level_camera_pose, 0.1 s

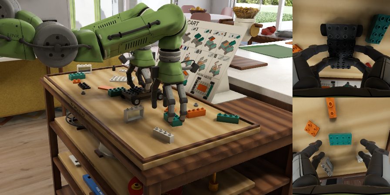R 66 345 861, 0 100 1, 35 1 -94, 98, tips 18 -57 147, 18 57 147, -18 57 147, -18 -57 147. L -10 355 1070, 1 100 -1, -54 1 84, 56, tips 18 36 129, 18 -36 129, -18 -16 129, -18 16 128. Base. Camera 404, 0 34 94, 100 -1 0
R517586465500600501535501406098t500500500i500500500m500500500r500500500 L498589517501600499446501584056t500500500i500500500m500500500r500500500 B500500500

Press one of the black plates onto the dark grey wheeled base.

L497592517500600500446500584041t500492501i500510501
